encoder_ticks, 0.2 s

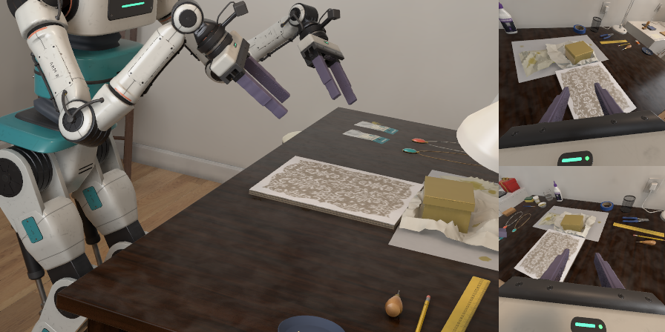R joints 41 20 -11 112 -141 92 17, 602 -164 256, 69 37 -62, 31 -93 -21, 63. L joints 33 31 -6 101 -125 80 6, 618 239 196, 65 -44 -62, -33 -90 29, 63. Torso joints 317. Camera 1155 -1714 676, -35 88 -32, 91 39 10
2509,2278,1918,3323,443,3100,2243,63,2427,2403,1980,3199,627,2955,2116,63,317

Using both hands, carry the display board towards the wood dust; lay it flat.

2582,2213,1853,3184,391,3088,2282,60,2506,2367,1938,3089,582,2973,2130,60,317
